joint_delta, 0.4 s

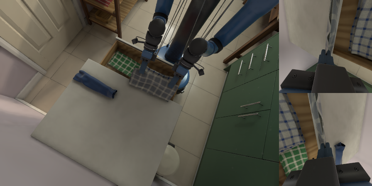R joints -11 2 128 -4 -93 -85, 524 -140 888, 60 6 -80, 80 7 60, 3. L joints -29 7 122 -14 -94 -72, 521 37 888, 60 -5 -80, -80 7 -60, 4. Torso joints 587. Base. Camera 845 -52 1521, -30 -6 -95, -45 89 8

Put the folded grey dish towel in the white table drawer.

R509588494513313491502 L511585485531335479502
